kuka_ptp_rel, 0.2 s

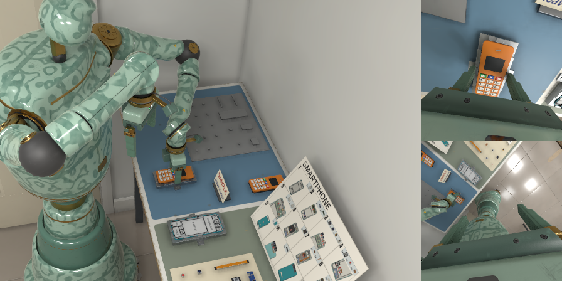R joints 138 36 -95 108 -93 123 -149, 347 -138 510, 0 0 -100, 0 -100 0, 110. L joints 70 46 -109 118 78 -80 138, 323 194 34, 0 0 -100, 56 -83 0, 69. Torso joints 393. Base. Camera 761 -1052 1465, -18 70 -69, 95 31 7

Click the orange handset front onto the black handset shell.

; hold
